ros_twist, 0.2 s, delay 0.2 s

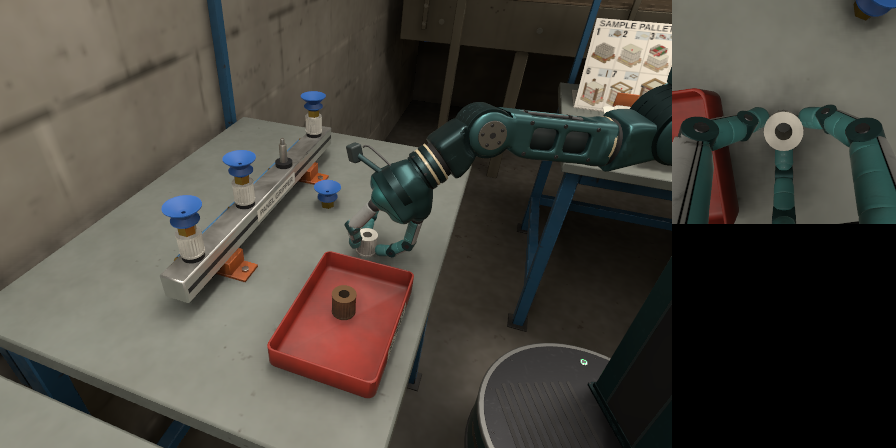R 573 -9 28, 36 -22 -91, -84 -51 -21, 33, tips 0 -25 153, 21 12 153, -22 13 152. Camera 652 560 477, -4 -80 -59, -100 4 1

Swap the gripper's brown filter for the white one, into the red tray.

twist: {linear: {x: 0.000, y: 0.000, z: 0.000}, angular: {x: 0.00, y: 0.00, z: 0.00}}
gripper: {position: 0.015}
thumb: {thumb_x: 0.000, thumb_y: 0.005, thumb_z: -0.003}
index: {index_x: -0.002, index_y: 0.001, index_z: -0.001}
middle: {middle_x: 0.006, middle_y: -0.006, middle_z: -0.007}
